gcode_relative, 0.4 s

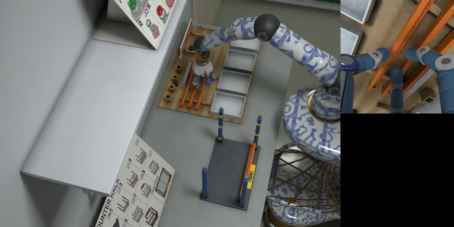R 600 -89 73, 0 0 -100, 100 -1 0, 27, tips 0 -21 146, 18 11 146, -19 10 147. Base. Camera 287 1074 1684, 21 -50 -84, -96 -28 -8

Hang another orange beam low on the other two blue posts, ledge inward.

G91 G1 X-0.8 Y-0.8 Z-17.6 A0.0 B0.0 C0.5 S26.4
